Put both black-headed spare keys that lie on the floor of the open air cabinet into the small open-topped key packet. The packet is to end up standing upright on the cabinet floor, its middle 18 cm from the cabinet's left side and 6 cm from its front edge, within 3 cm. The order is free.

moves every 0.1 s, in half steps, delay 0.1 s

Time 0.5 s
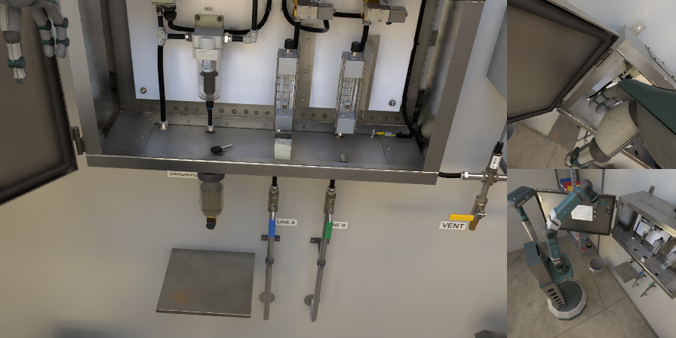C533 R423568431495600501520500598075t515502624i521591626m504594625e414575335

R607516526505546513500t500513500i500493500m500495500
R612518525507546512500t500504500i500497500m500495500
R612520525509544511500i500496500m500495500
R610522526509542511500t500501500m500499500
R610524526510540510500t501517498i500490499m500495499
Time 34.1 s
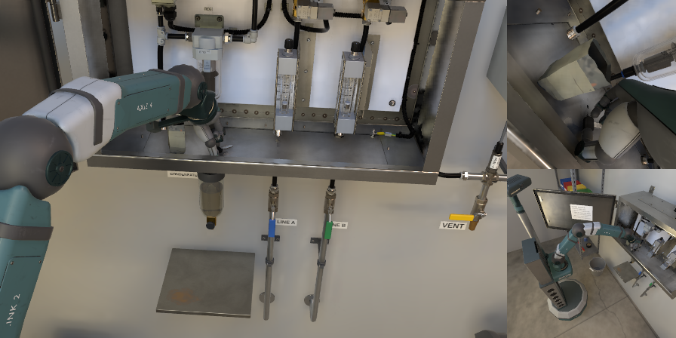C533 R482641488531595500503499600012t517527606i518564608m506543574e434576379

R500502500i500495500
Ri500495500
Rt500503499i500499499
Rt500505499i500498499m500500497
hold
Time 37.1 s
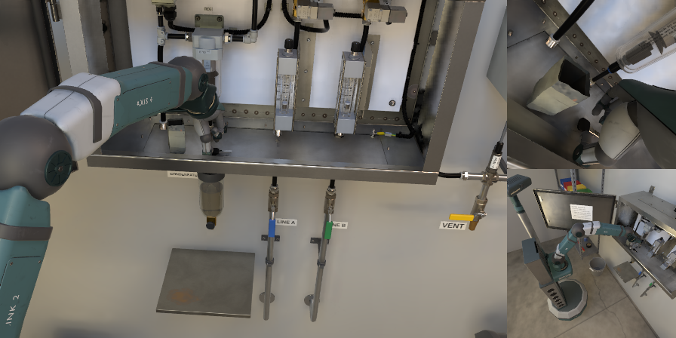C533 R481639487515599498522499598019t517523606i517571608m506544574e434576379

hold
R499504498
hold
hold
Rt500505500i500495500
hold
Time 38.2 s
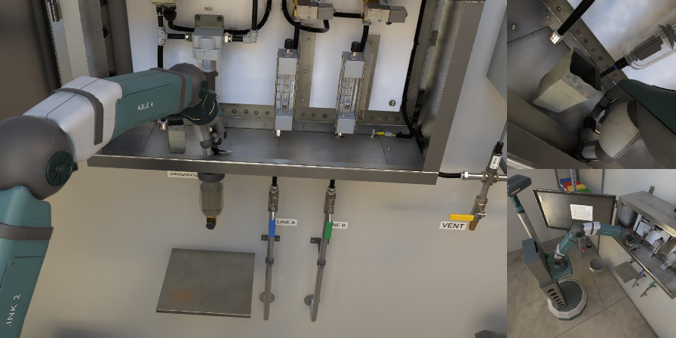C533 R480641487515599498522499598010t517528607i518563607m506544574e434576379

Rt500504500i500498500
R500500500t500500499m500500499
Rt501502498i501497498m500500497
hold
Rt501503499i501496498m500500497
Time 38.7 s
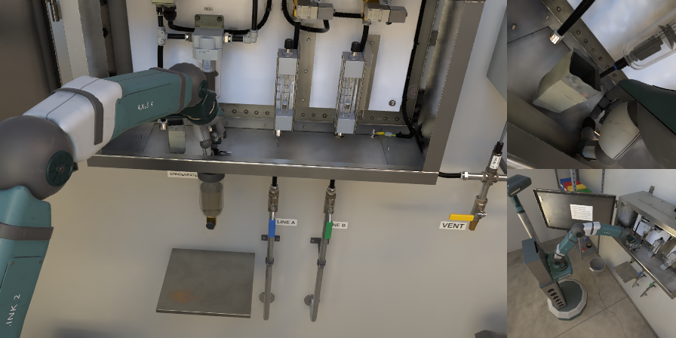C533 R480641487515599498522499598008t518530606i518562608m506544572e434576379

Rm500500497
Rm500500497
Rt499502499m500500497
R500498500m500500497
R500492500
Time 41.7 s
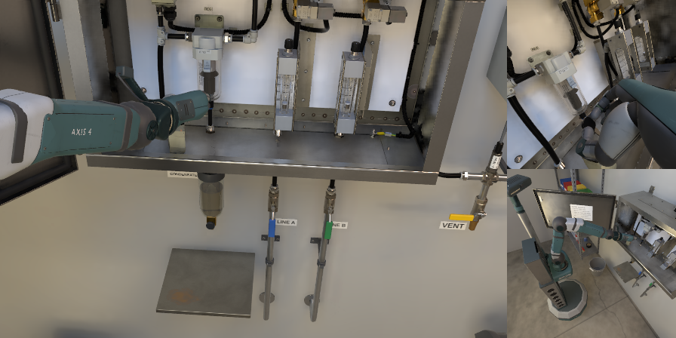C533 R463611486472540587595497532008t517530606i518562608m506544567e422563353

R489502504
R496500500
hold
hold
R499508503
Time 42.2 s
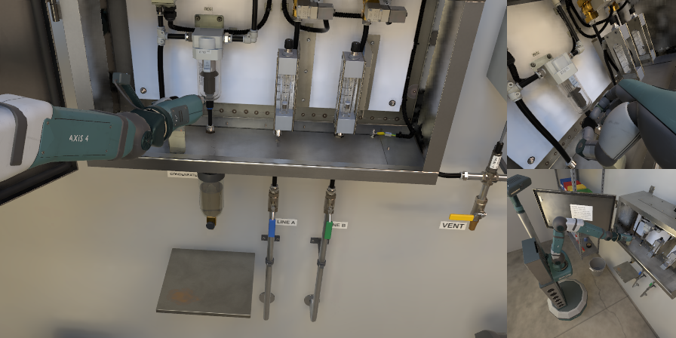C533 R461612487471533590595500531008t517530606i518562608m506544567e421563353

R499518505
R499522505
R499522503
R498522501
R500520500t500501500m500500501
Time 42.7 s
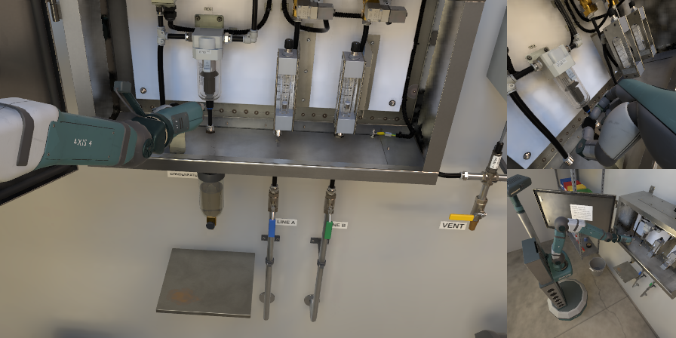C533 R461616487470533590595500532008t517530606i518562608m506544567e422564356

R500512500t500501500i500499500m500500501
R500504500t500499500i500501500m500500499
Rt500496501i500504500m500500499
Rt499494501i499506500
Rt500495500i499508500m500500503
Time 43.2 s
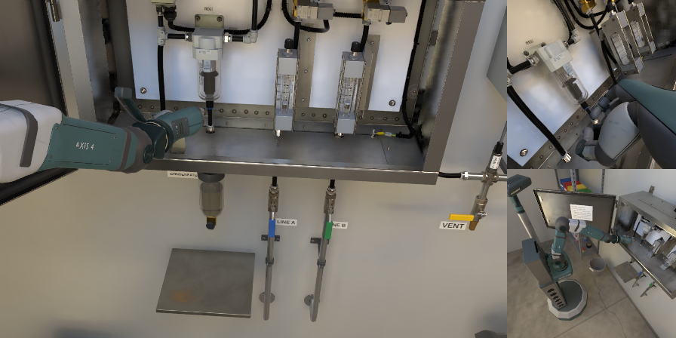C533 R461618488470533590595500532011t517528607i518564608m506544567e423564357

Rt500497499m500500505
Rm500500506
hold
Rm500500503
hold
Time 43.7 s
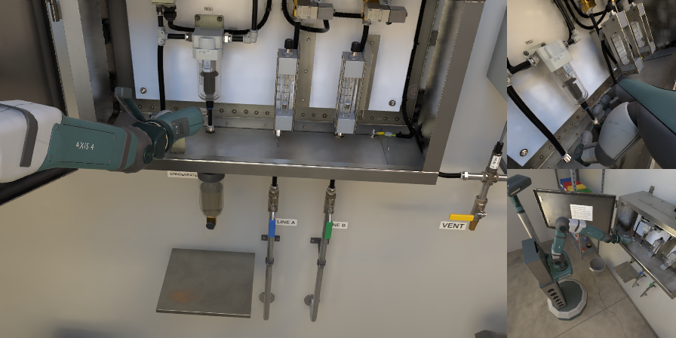C533 R461618488470533590595500532018t517524606i517571608m506544574e423564357

hold
R500488500
R502478499t499495500i499505499
R508472493495500499500t498487508i498514508
R518472487486502496500
R530476480478502494500i499509507
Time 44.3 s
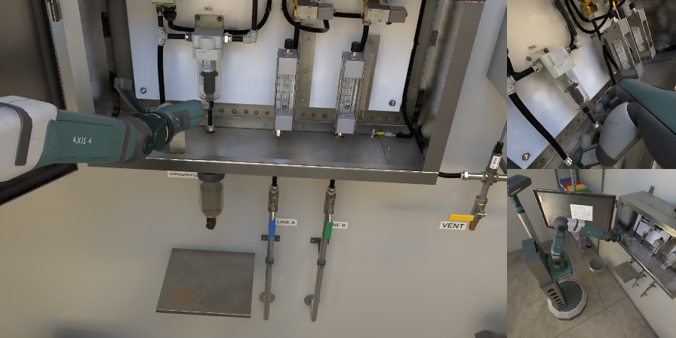C533 R462614487471536589595500531030t516516610i515579612m506544574e422563355

R541480474473502493500t499496503
R545480469468502493500t499498502
R545482469469502495500t500499501
R540484472472500495500
R535486477475500496500
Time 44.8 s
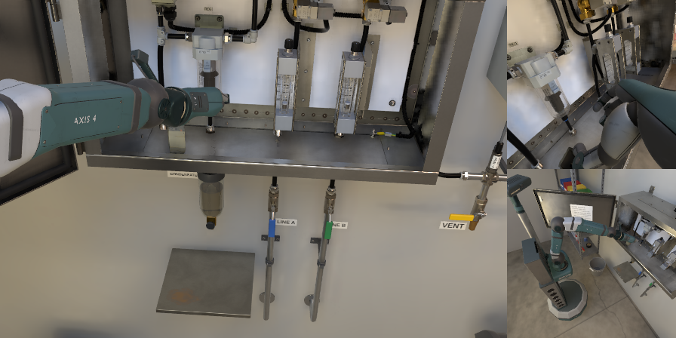C533 R472610479475558577596502529039t515510615i515585616m506544574e422562350

R527490482480500498500
R520494486487500498500
R510496494
hold
hold
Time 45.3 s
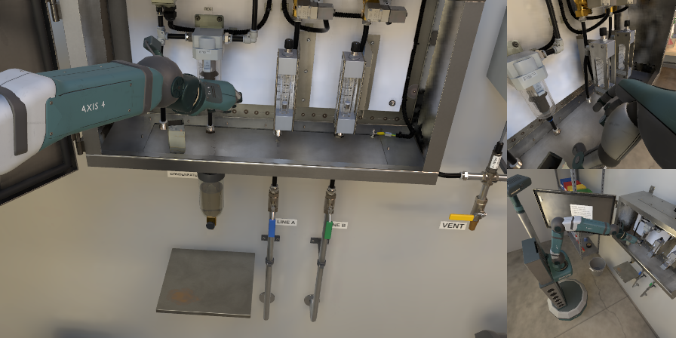C533 R478608475475568569595504529039t515510615i515585616m506544574e423562351

R502500499
hold
hold
hold
hold
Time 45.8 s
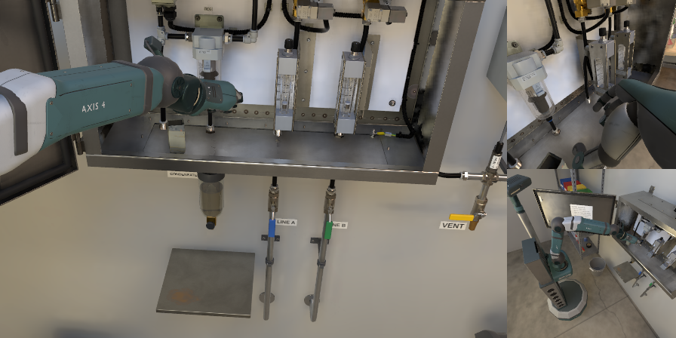C533 R478608475476568569596504529039t515510615i515585616m506544574e423562351

hold
hold
hold
hold
hold
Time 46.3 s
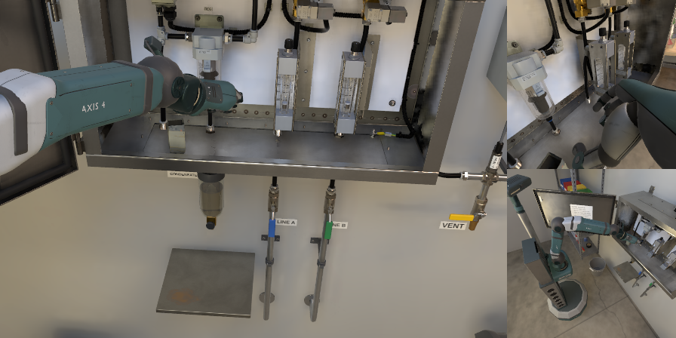C533 R478608475476568569596504529039t515510615i515585616m506544574e423562351

done
